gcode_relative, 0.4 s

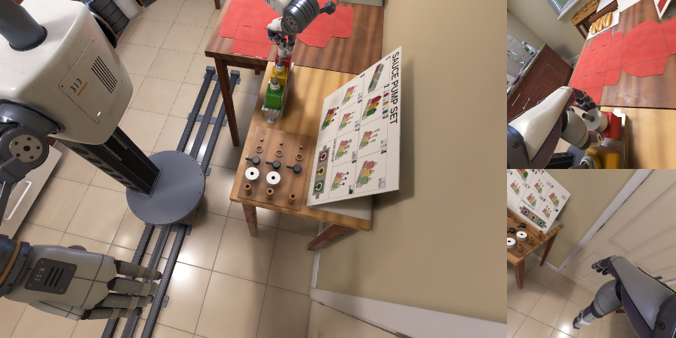R 431 -397 1193, 0 0 -100, 100 0 0, 96, tips 15 -12 123, 21 106 124, 4 106 125, -13 107 122, -28 104 102. L 570 376 988, 1 1 -100, 58 -82 0, 50, tips 15 -14 125, 24 -79 125, 6 -79 125, -10 -40 66, -21 -39 60. Base. Camera 657 -356 1626, -12 38 -92, 97 23 -3

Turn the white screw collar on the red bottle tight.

T2 G91 G1 X0.0 Y0.0 Z0.0 A0.0 B0.0 C0.0 S44.8
T2 M100 (thumb) 0.0 -5.4 0.0
T2 M100 (index) 0.0 4.9 -0.1
T2 M100 (middle) 0.0 3.7 -0.7
